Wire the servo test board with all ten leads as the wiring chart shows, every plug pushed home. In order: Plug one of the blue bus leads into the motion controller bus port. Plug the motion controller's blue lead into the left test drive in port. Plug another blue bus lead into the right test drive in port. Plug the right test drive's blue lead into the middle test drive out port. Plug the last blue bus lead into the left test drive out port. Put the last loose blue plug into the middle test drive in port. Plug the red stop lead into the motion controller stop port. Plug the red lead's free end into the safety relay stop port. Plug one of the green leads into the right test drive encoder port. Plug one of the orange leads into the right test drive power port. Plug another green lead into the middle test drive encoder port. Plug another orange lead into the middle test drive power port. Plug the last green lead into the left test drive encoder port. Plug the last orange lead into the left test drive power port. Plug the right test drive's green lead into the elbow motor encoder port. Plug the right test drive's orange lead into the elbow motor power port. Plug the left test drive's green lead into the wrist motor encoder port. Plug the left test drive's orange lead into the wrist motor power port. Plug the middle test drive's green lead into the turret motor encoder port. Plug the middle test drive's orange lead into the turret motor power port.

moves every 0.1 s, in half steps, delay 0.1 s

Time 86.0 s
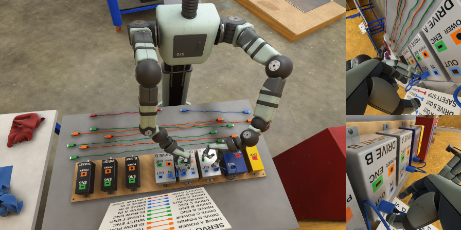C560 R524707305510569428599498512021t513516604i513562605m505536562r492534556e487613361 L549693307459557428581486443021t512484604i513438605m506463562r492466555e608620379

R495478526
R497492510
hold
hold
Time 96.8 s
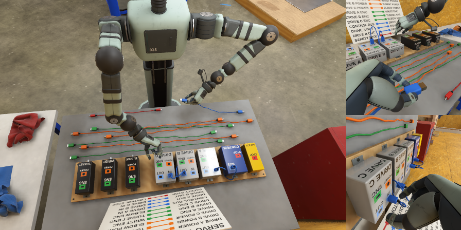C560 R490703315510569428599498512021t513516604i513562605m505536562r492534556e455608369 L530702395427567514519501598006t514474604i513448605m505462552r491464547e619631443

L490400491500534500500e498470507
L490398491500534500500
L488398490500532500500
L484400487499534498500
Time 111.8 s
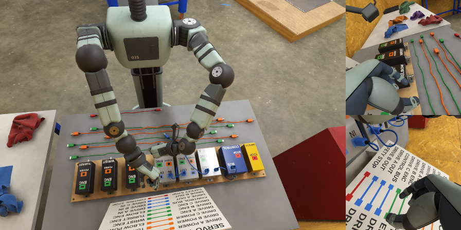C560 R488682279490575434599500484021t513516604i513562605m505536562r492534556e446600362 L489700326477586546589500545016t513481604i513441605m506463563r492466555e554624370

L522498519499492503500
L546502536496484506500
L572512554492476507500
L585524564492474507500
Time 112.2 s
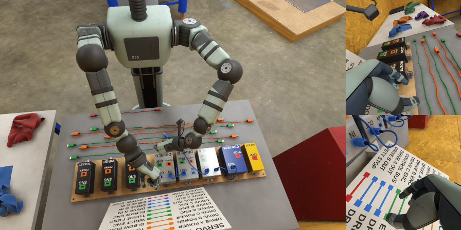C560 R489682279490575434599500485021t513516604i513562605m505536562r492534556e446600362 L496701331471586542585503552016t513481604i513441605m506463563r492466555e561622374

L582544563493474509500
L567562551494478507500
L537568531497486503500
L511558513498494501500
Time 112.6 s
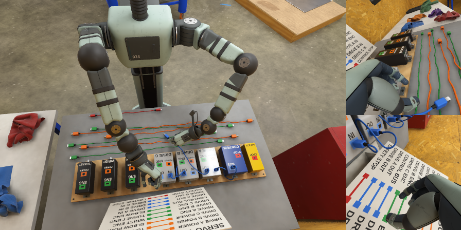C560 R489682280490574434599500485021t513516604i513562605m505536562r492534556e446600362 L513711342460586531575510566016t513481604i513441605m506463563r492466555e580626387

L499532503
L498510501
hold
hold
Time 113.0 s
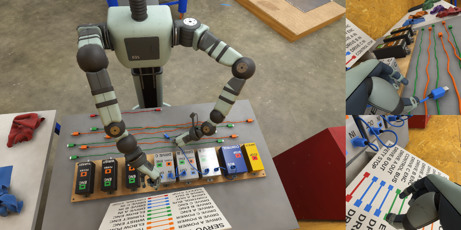C560 R489682279490575434599500485021t513516604i513562605m505536562r492534556e445600362 L513718342460586531574511567016t513481604i513441605m506463563r492466555e580631387

hold
hold
L496498500
L496498500
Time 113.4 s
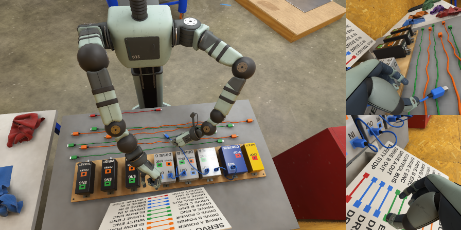C560 R489682280490574434599500485021t513516604i513562605m505536562r492534556e446600362 L513718342460586531574511567016t513481604i513441605m506463563r492466555e580631387

hold
hold
L477502524
L459508544502498499500e504514505
L457530544e497526499
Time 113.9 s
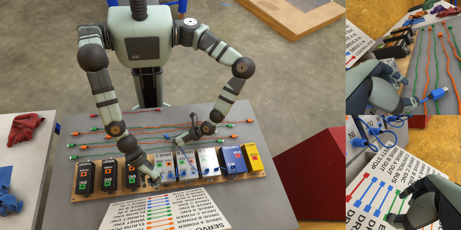C560 R489682280490574434599500485021t513516604i513562605m505536562r492534556e446600362 L512718344460586531574511567016t513481604i513441605m506463563r492466555e580631387

L468550534
L480556521
L493550509
L499528503
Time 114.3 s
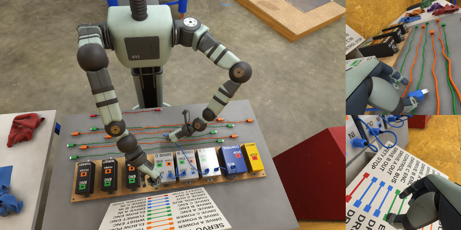C560 R489682280490574434599500485021t513516604i513562605m505536562r492534556e446600362 L505727351460586531573510567016t513481604i513441605m506463563r492466555e578638386

hold
hold
hold
Lt500498500i500502500
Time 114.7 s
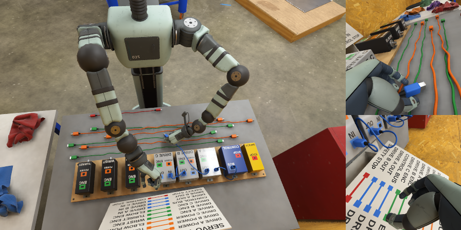C560 R489682280490574434599500485021t513516604i513562605m505536562r492534556e446600362 L505731351460586531573510567016t513481604i513441605m506463563r492466555e577640386

Lt500495500i500505500
hold
Lt500496500i500505500
Lt500496500i500505500
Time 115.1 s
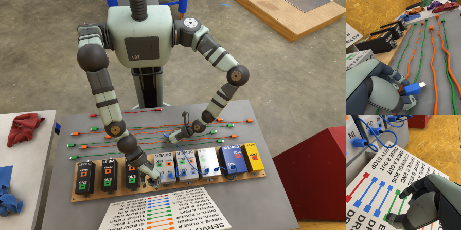C560 R489682280490574434599500485021t513516604i513562605m505536562r492534556e446600362 L505731351460586531573510567010t513477604i513445605m506463563r492466555e577640386

Li500505500
Lt500496500i500506500
Lt500496500i501506500
Lt500498499i501504499
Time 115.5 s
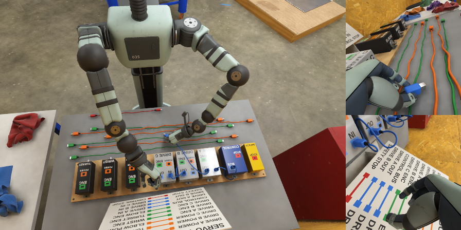C560 R489682280490574434599500485021t513516604i513562605m505536562r492534556e446600362 L505731351460586531573510567005t513474605i513450606m506463563r492466555e577640386

Lt500493498i501507497m500500498r500500499
Lt501489496i502511495m500500497r500500497
Lt501488496
Lt502488496i502511496m500500497
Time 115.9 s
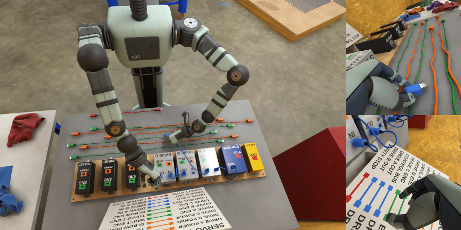C560 R489682280490574434599500485021t513516604i513562605m505536562r492534556e446600362 L505731351460586531573510567003t512473604i514451605m506463561r492466554e577640386

Lm500500497r500500498
Lr500500498
Lt501489497m500500497r500500498
hold
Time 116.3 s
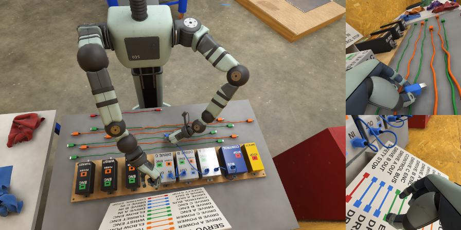C560 R489682280490574434599500485021t513516604i513562605m505536562r492534556e446600362 L505731351460586531573510567003t513473604i514451605m506463557r492466551e577640386

Lm500500497r500500498
hold
hold
R501498504496494500500 L502470495497496497500t502489497m500499498r500499498
R504498505492486501500 L509442486495490491500
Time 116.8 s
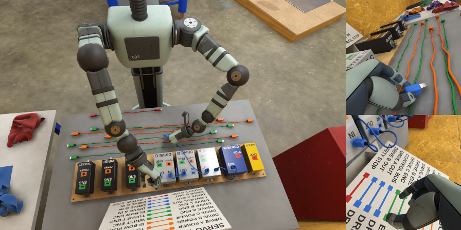C560 R489682280490574434599500485021t513516604i513562605m505536562r492534556e446600362 L505731351460586531573510567003t513473604i514451605m506463554r492466549e577640386

R507498506488478502500 L521422466487480477500t502490497i501510497
R508498505486474503500 L529416448480468465500
R510498505484470502500 L535412435476462455500r500499499
R512498504482466503500 L536420433478460453500e480422493
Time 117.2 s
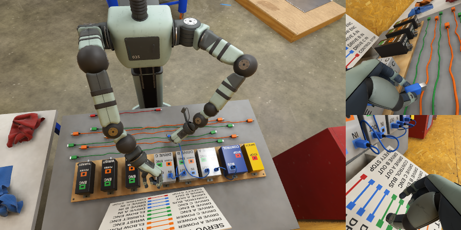C560 R491682280498569428600501499021t513516604i513562605m505536562r492534556e445601361 L510716343470594517564506577004t513473604i513451606m506462553r492465548e581626389

R515498505480462503500 L537430428479458450500e459428477
R517500504478458504500 L538444426482458447500r500499500e432432457
R517498504478458504500 L537458424486458446500e404446440
R517498504478456504500 L538472419487458445500e382462434
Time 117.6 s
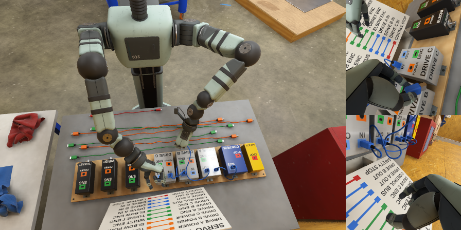C560 R496681280518558420596506526021t513516604i513562605m505536562r492534556e444607359 L520702327503600497539501592004t513473604i513451606m506462553r492464547e573610385

R519498504478456504500 L539486418491458443500e361490429
R519498504477456502500 L541496416493458443500e351522431
R518498502477458502500 L535508424496462446500e357554441
R517498504480460503500 L530518433498464451500e361578455
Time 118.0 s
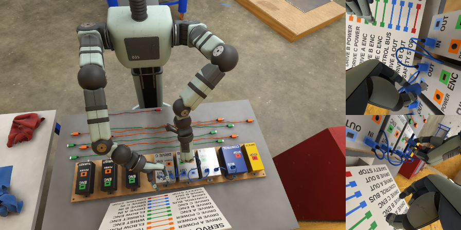C560 R501681281542546422583516553021t513516604i513562605m505536562r492534556e441617355 L530697310543590497509499600004t513473604i513451606m506462553r492464547e547606372

R516498507482468503500 L519526454500474466500e389576474
R514496508485476501500e479590495 L505528479499486481500
R514494509488478502500e484598504 L501532491499492487500
R508496505486480503500e492578507 L501526497499494492500
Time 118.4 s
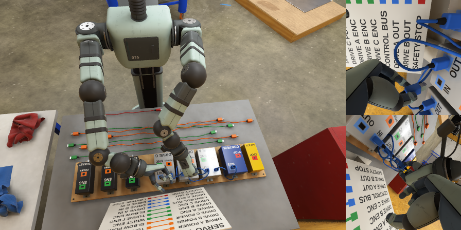C560 R505681281560537429567526570021t513516604i513562605m505536562r492534556e437633353 L535702299564577507490500599004t513473604i513451606m506462553r492464547e525619365

R504496500486478503500e504544509 L500514500
R508496505486476503500
R511494511488478502500
R509494514492484501500
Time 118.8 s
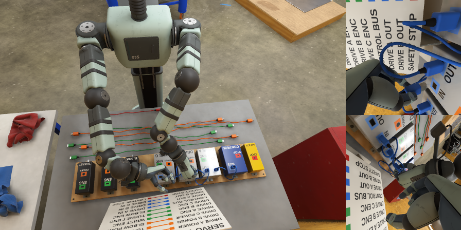C560 R507680280570532436554534577021t513516604i513562605m505536562r492534556e437644354 L535705298567574508487501599004t513473604i513451606m506462553r492464547e521625365

hold
R501496508
R500496506500500500500
R498496507
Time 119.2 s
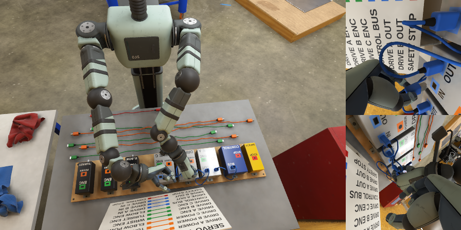C560 R508680281574531440548537579021t513516604i513562605m505536562r492534556e439645355 L535705299566574508487501599004t513473604i513451606m506462553r492464547e521625365

hold
hold
hold
L501498504
L502498506
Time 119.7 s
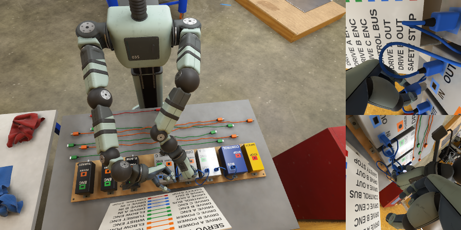C560 R509680281574531440548537579021t513516604i513562605m505536562r492534556e439645355 L535705299566574508487501599004t513473604i513451606m506462553r492464547e521625365

L502498506
hold
hold
L495506510502508499500
L491514516504516500500
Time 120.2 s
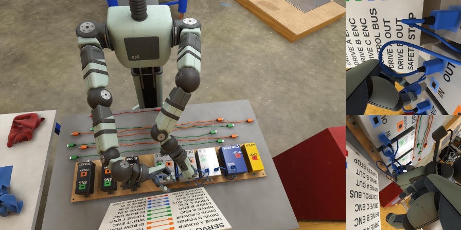C560 R509680281574531440548537579021t513516604i513562605m505536562r492534556e439644355 L535705299566574508487501599004t513473604i513451606m506462553r492464547e522625365

L492510514t500490497
L498502507500504500500
L500500504
hold
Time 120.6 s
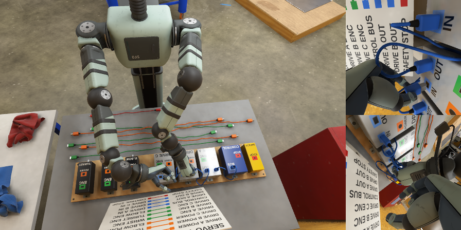C560 R509680281574531440548537579021t513516604i513562605m505536562r492534556e439644355 L534707301567574504495499600004t513473604i513451606m506462553r492464547e523624365

hold
hold
L501498502498500501500t501488496i502512495
L501500502496500501500i502513495
L501504502
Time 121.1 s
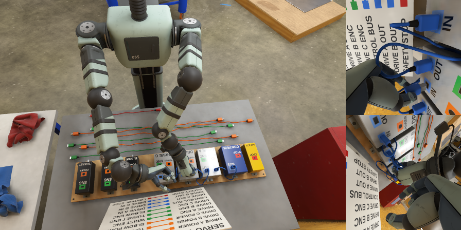C560 R509680281574531440548537579021t513516604i513562605m505536562r492534556e439644355 L534707300567574504495500600003t513473604i513451605m506462553r492464547e524624365

L501508502
L501510502
L499508503
L500506504
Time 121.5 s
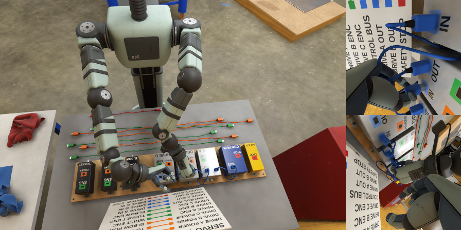C560 R509680281574531440548537579021t513516604i513562605m505536562r492534556e439644355 L534709300567575503494501600003t512473604i513451605m506462553r492464547e524625365

hold
hold
L500510506t503484495i503516494
L500516511t505473488i506526486m500500501r500501501
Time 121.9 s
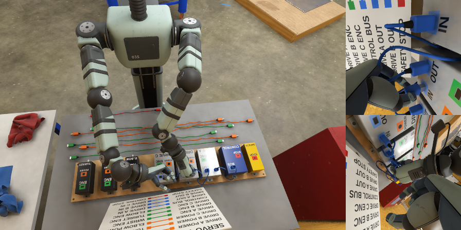C560 R508680281574531440548537579021t513516604i513562605m505536562r492534556e439645355 L534709300567574503495501600003t512472604i513451605m506462553r492464547e523625365

L501522515t507465480i508534478
L502526516
Li508535477r500499499
Lt505467482m500500499
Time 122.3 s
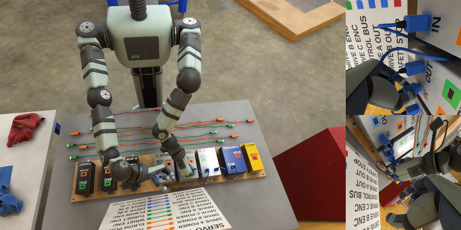C560 R508680281574531440548537579021t513516604i513562605m505536562r492534556e439645355 L534711301567574502495502600001t513470603i513450606m506462554r492465548e523627365

Lt505468482
hold
hold
hold
L504516511
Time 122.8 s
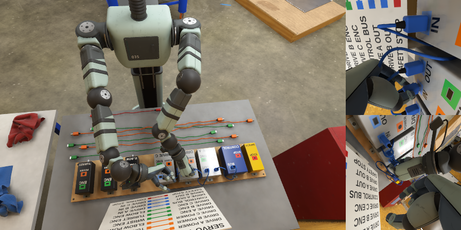C560 R508680281574531440548537579021t513516604i513562605m505536562r492534556e439645355 L533711301567574502495502600001t512469603i513450606m506462553r492463547e523627365

L503520514
L504526516
L503530518
L503534520
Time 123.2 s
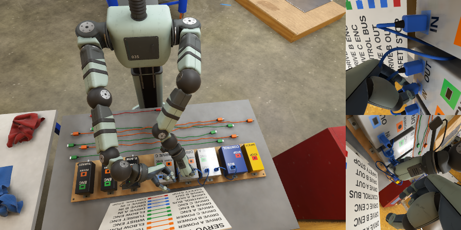C560 R508680281574531440548537579021t513516604i513562605m505536562r492534556e439645355 L534712301567574502495503600001t512469603i513449606m506462553r492463547e523627365

L502532523
L502534523
L503532520
hold
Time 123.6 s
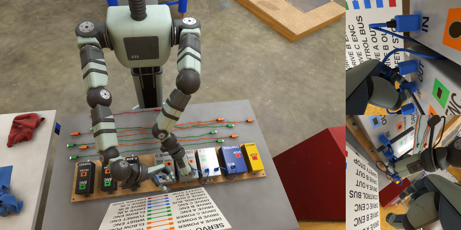C560 R508680281574530440549537579021t513516604i513562605m505536562r492534556e439645355 L534714302567574501495503600000t509463601i512444606m506462553r492463547e523628365

Lt509476485i510544475
hold
hold
L503516507t508478488i509541479
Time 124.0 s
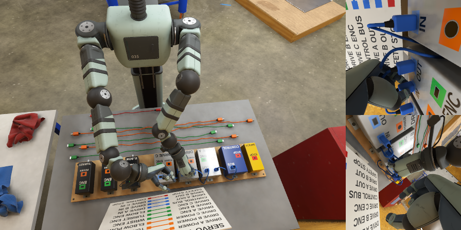C560 R508680281574530440549537579021t513516604i513562605m505536562r492534556e439645355 L534714303567574501495504600000t508462600i512443606m506462553r492463547e523629365

L504506500t503490495i503521494
L502498495t499500500i500499500
L503492492t500499499
L503488492t500498499i500497500
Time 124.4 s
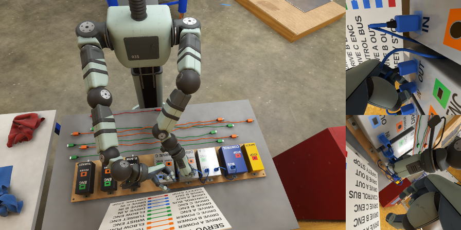C560 R508680281574531440548537579021t513516604i513562605m505536562r492534556e439645355 L533714302567574503495501600000t508465601i512444606m506462552r492463547e523628365

L504488494t500498499i500498500
L503490497i500497500
L501492497t499502499i500495499m500500502r500501501
Lt501510501i500495499m500501505r500501504
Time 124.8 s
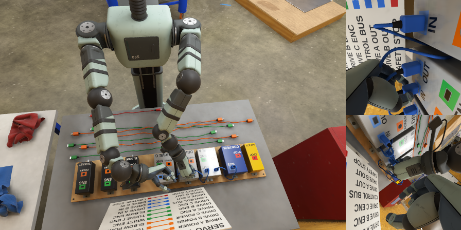C560 R509680281574531440548537579021t513516604i513562605m505536562r492534556e439645355 L534712301566575504495500600005t509469602i512441606m506462552r492463547e523627365

Lt503514501m500502506
Lt504515502i500499500m500501506r500501504
Lt503508501i501501500m499500505r500501504
R495498508 L497494503t501502501r500501504
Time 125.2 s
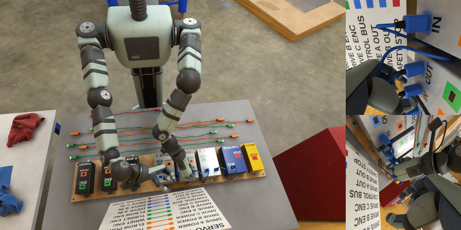C560 R509680281574531440548537579021t513516604i513562605m505536562r492534556e439644355 L534712300567575503495500600019t511482603i512436606m506464558r492465551e523627365

R477498507 L484480502i500501500r500501504
R454498503 L470464501m500500501
R431496499 L462444502t500499500
R418498497e457506493 L464426501
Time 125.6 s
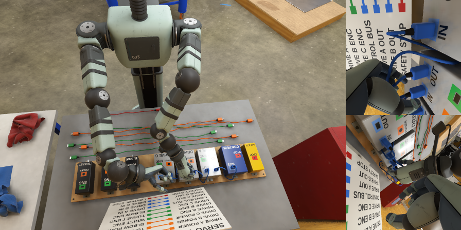C560 R504680280574531440548537579021t513516604i513562605m505536562r492534556e435644354 L531708300566575503495501600021t512484604i513437606m505464562r492466555e521625365

R426498498 L475410501
R449500502 L491404504e508444510
R476496505 L501420504
L505442502
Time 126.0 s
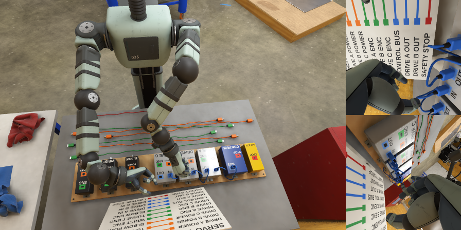C560 R489680278574531440549537579021t513516604i513562605m505536562r492534556e427645353 L525690300567574503495501600021t512484604i512437606m505464562r492466556e520613367

L505468502
L501488504
hold
hold
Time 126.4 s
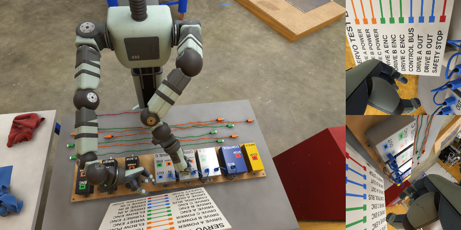C560 R489680278574531440548537579021t513516604i513562605m505536562r492534556e426645353 L526682300567574503495500600021t512484604i512437606m505464562r492466556e521607368

hold
hold
B499502500
B497510500
B495520500
